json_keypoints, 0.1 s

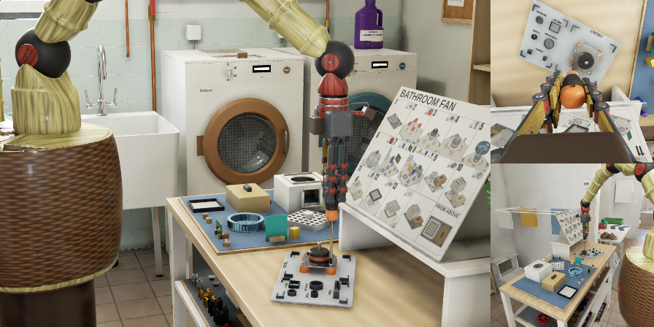R 411 -599 196, 0 -1 -100, 37 93 -1, 31. Base. Camera -640 -1631 616, 60 76 -24, 78 -62 0
{"arm": {"points": [411.2, -597.5, 316.1, 401.6, -622.4, 196.4, 420.4, -575.4, 195.8]}, "base": [0.0, 0.0, 0.000]}

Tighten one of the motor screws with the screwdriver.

{"arm": {"points": [409.4, -599.0, 320.8, 404.5, -619.2, 200.9, 415.5, -579.4, 200.8]}}
